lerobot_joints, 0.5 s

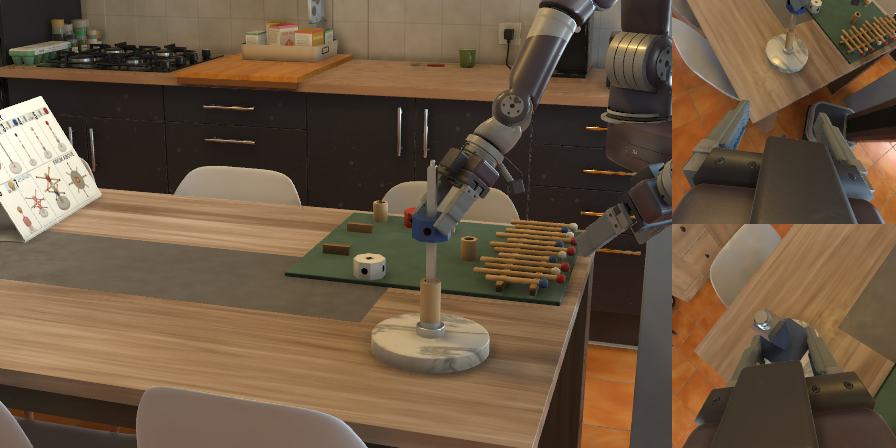R joints -11 0 82 63 54 -10 -44, 551 -127 970, 67 -2 -75, -2 -100 0, 59. L joints 28 40 30 59 -136 -78 47, 515 260 1041, 8 -74 -67, -100 -9 -1, 94. Torso joints 768. Base. Camera 1432 1229 1445, -44 -85 -29, -89 46 -1
{"right_j1.pos": -10.9, "right_j2.pos": 0.1, "right_j3.pos": 81.6, "right_j4.pos": 63.2, "right_j5.pos": 53.7, "right_j6.pos": -10.3, "right_j7.pos": -44.0, "right_grip.pos": 63, "left_j1.pos": 28.3, "left_j2.pos": 40.0, "left_j3.pos": 29.8, "left_j4.pos": 59.0, "left_j5.pos": -135.5, "left_j6.pos": -78.4, "left_j7.pos": 46.6, "left_grip.pos": 100, "t1.pos": 768.4, "forward.pos": 0.0, "left.pos": 0.0, "turn_left.pos": 0.0}

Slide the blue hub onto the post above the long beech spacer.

{"right_j1.pos": -11.0, "right_j2.pos": 9.5, "right_j3.pos": 92.0, "right_j4.pos": 47.4, "right_j5.pos": 39.2, "right_j6.pos": -13.2, "right_j7.pos": -29.3, "right_grip.pos": 52, "left_j1.pos": 28.3, "left_j2.pos": 40.2, "left_j3.pos": 29.0, "left_j4.pos": 59.8, "left_j5.pos": -135.5, "left_j6.pos": -78.4, "left_j7.pos": 46.5, "left_grip.pos": 100, "t1.pos": 766.9, "forward.pos": 0.1, "left.pos": 0.1, "turn_left.pos": 0.0}
